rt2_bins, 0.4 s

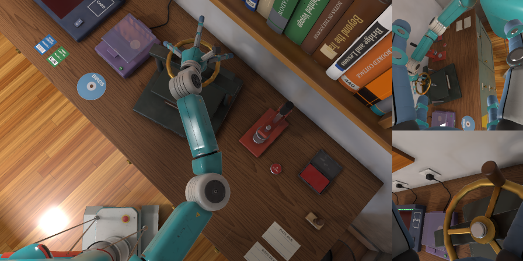R 732 -461 327, 82 -20 -54, -53 11 -84, 126, tips 0 -104 100, 104 0 100, 0 105 99, -104 0 100. L 327 46 716, -31 -78 -55, -95 30 10, 126, tips 0 73 123, 73 0 123, 0 -73 123, -73 0 123. Camera 240 -439 1285, 22 -1 -97, -2 -100 0

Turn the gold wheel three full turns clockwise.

0 138 154 131 126 120 128 0 128 128 128 128 128 128 128 129 127 128 128 128 128 128 128 128 128 128 0 128 128 128 128 128 128 128 128 128 128 128 128
